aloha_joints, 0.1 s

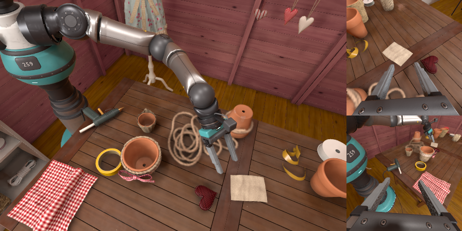R joints 43 60 -25 125 -59 79 -38, 292 -78 213, -12 81 -58, 99 11 -4, 80. L joints 33 71 -25 74 -121 55 21, 499 575 79, 60 27 -75, 42 -91 1, 56. Torso joints 110. Camera 682 357 617, -59 14 -80, 22 98 1
[0.571, 1.246, -0.432, 1.292, -2.109, 0.958, 0.372, 0.70, 0.748, 1.046, -0.438, 2.174, -1.024, 1.379, -0.669, 1.00, 0.110]

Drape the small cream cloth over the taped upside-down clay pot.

[0.598, 1.220, -0.438, 1.250, -2.113, 0.957, 0.340, 0.63, 0.748, 1.045, -0.439, 2.173, -1.024, 1.379, -0.669, 1.00, 0.110]
